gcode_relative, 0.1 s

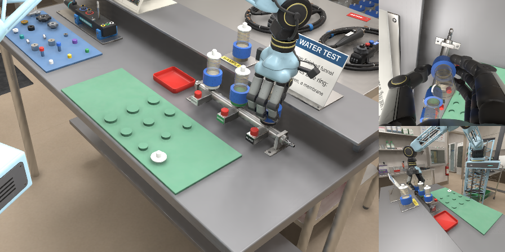R 755 -404 961, 0 0 -100, -97 22 0, 51, tips 0 -34 176, 30 27 177, 0 40 179, -30 26 176. Camera -231 -595 1626, 73 32 -60, 42 -91 4

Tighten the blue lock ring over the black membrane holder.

G91 G1 X0.0 Y0.1 Z0.0 A-0.2 B0.0 C-8.8 S35.8
